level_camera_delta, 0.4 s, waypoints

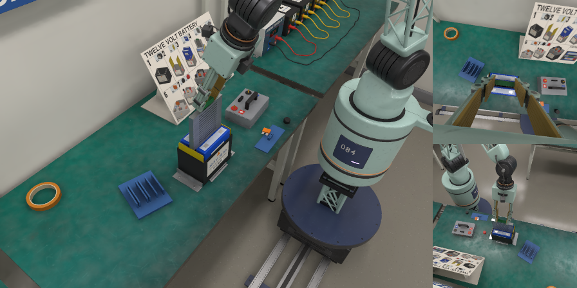R -5 630 793, -29 93 22, 59 -1 81, 59. Base. Camera 932, 3 72 69, 100 -3 0

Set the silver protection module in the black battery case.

R503566501500500500491
